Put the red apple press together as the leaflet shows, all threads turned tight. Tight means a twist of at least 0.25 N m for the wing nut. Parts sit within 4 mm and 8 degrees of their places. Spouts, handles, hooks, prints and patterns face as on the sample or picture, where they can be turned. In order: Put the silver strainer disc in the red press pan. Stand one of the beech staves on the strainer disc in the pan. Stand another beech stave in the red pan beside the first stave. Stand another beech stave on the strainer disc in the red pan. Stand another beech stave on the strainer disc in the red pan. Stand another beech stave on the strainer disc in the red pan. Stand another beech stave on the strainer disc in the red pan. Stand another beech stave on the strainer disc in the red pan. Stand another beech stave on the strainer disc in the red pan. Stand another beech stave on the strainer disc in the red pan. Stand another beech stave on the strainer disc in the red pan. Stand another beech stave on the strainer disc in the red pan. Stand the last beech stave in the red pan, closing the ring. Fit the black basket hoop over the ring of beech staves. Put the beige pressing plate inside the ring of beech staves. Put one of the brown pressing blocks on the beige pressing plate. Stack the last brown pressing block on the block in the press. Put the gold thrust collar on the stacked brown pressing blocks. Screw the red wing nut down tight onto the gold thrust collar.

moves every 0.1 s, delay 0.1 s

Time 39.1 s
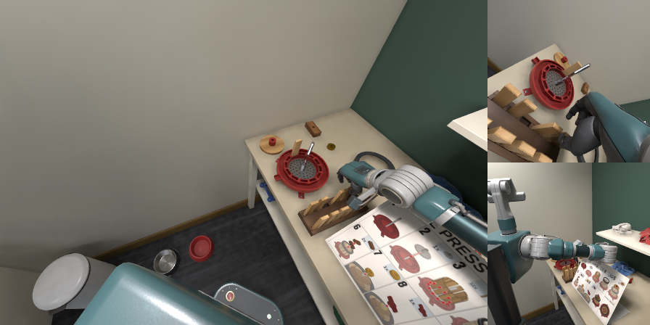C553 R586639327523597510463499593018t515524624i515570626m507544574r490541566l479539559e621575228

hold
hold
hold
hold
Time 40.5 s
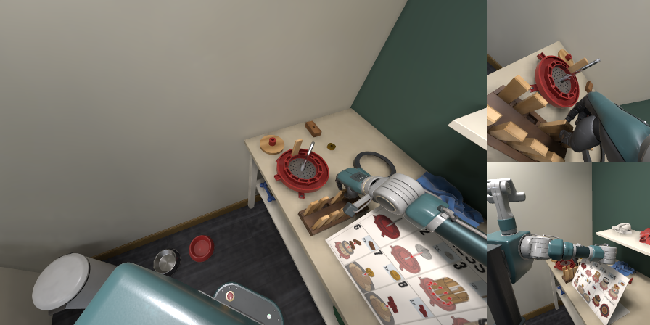C553 R586646326523597510462499593004t515532624i516559626m507544574r490541566l479539559e620577228

Rt500505500i500494500
Rt500501500i500497500
Rt501505498i501493497m500500499r500500499
R499498500t501511496i502488494m500500497r500500497l501500497
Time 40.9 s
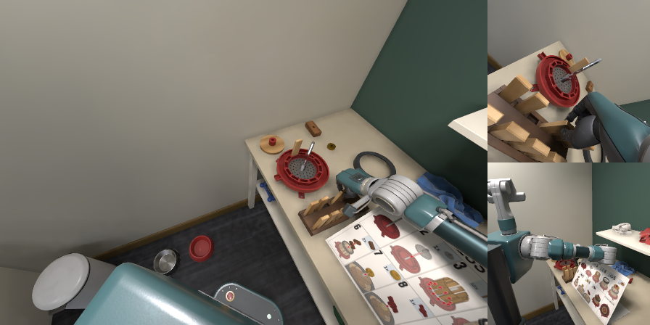C553 R586646326523597510462499593001t515534625i516556627m507544574r490541566l479539559e620577228

R499490499t502516494i503487493
R498481500m500500497r500500497
R494479505500499499500i503486495m500500497r500500497l501500498
R488481512500496500500t502513496i502485495m500500497l500500498
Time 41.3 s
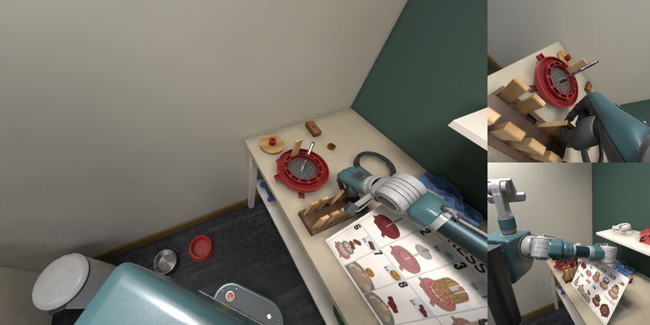C553 R586643326523597510462499593000t515536624i517556625m507544571r490540563l479539557e620575228

R479481522500493500500m500500497r500500497l500500498
R471479529500490500500i501484494m500500497r500500497l500500498
R462479534501488500500
R458482534501487500500i501485494m500500497r500501497l500501498
